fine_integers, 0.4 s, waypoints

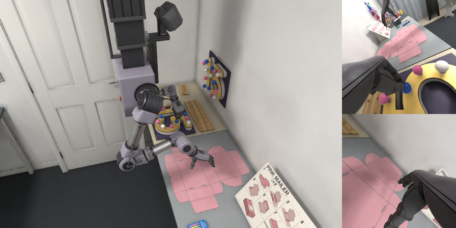R 294 -303 964, 1 -11 -99, 100 8 0, 96, tips 15 -12 123, 26 105 124, 5 106 125, -16 106 122, -40 102 103. L 294 212 903, 0 0 -100, -27 96 0, 0, tips 15 -43 124, 21 -52 126, 5 -48 125, -11 -41 62, -27 -38 56. Base. Camera -89 -1136 2082, 19 75 -63, 97 -26 -2
29415,-30303,96390,20775,22437,-1222,9600,1502,-1207,12306,2592,10544,12443,500,10634,12532,-1610,10620,12174,-3973,10203,10318,29411,21236,90263,-4243,31124,24,0,1522,-4250,12446,2080,-5188,12608,500,-4801,12474,-1147,-4088,6165,-2728,-3844,5621,0,0,0

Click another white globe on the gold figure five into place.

29501,-30305,96458,20771,22434,-1214,9600,1499,-1201,12307,2592,10539,12445,500,10631,12533,-1610,10615,12175,-3972,10200,10320,34890,18759,91449,-6804,30676,14,0,1563,-4782,12259,2080,-4786,12407,500,-4771,12389,-1147,-4088,6313,-2728,-3794,5721,2,14,0
